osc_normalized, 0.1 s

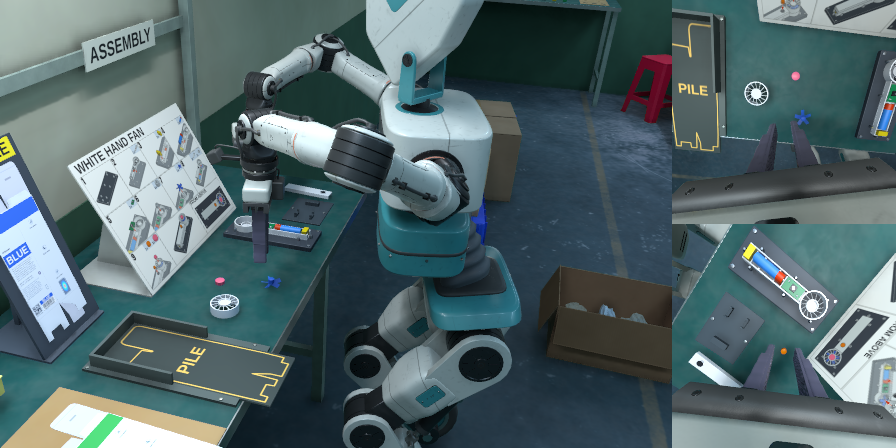R 430 -155 68, 1 5 -100, 97 25 2, 36. L 380 220 106, 0 0 -100, 0 -100 0, 26. Base. Camera 235 1311 755, 0 -88 -47, -100 -2 4

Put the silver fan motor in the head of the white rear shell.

[0.059, -0.118, -0.003, 0.005, -0.005, -0.238, 0.44, 0.000, 0.000, 0.000, 0.000, 0.000, 0.000, 0.60, 0.000, 0.000, 0.000]
